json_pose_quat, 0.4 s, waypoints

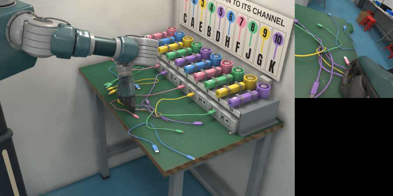R 454 -179 10, 17 -10 -98, -77 -63 -7, 0, tips 18 46 105, 19 58 106, 6 45 63, -10 42 56, -22 42 51. Base. Camera -485 -1045 892, 64 54 -55, 65 -76 0
{"arm": {"position": [0.454, -0.179, 0.010], "rotation": [0.007, 0.896, -0.431, 0.101], "gripper": 0.000, "thumb": [0.018, 0.046, 0.105], "index": [0.019, 0.058, 0.106], "middle": [0.006, 0.045, 0.063], "ring": [-0.010, 0.042, 0.056], "little": [-0.022, 0.042, 0.051]}, "base": [0.000, 0.000, 0.000]}

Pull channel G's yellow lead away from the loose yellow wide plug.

{"arm": {"position": [0.438, -0.188, 0.018], "rotation": [0.005, 0.922, -0.369, 0.115], "thumb": [0.022, 0.064, 0.092], "index": [0.022, 0.042, 0.096], "ring": [-0.011, 0.042, 0.056]}}
